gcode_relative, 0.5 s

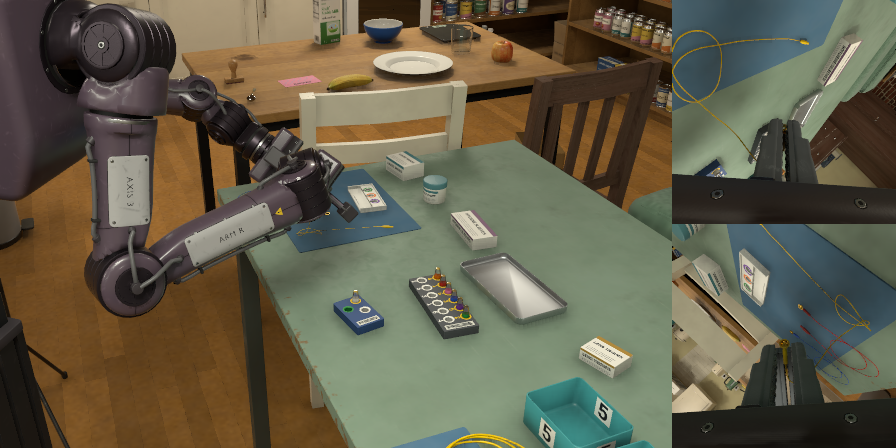R 448 -360 112, 82 11 -56, -54 46 -70, 12. L 474 -343 103, -1 -84 -55, 54 -47 70, 3. Camera -760 -753 731, 84 26 -48, 28 -96 -2

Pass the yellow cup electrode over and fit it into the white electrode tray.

T1 G91 G1 X2.9 Y1.9 Z-2.1
T2 G91 G1 X0.0 Y0.0 Z0.0 A0.0 B0.0 C0.0 S0.0
